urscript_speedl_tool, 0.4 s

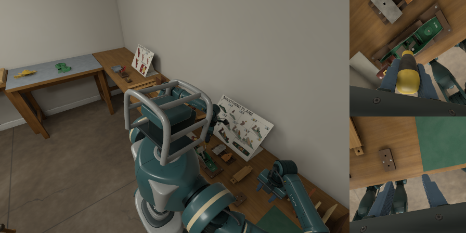R 409 758 354, -1 100 1, 57 1 -82, 50. L 205 765 705, 0 100 2, -29 1 -96, 29. Base. Camera 1826, 0 65 76, 100 0 0

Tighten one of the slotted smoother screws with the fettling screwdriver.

speedl(in_tool([0.000, 0.000, 0.000, 0.00, 0.00, 0.00]), a=5) # right
rq_move(140) # right
speedl(in_tool([-0.002, -0.004, 0.001, -0.01, -0.01, 0.03]), a=5) # left
rq_move(252) # left
set_base([0.000, 0.000, 0.000])
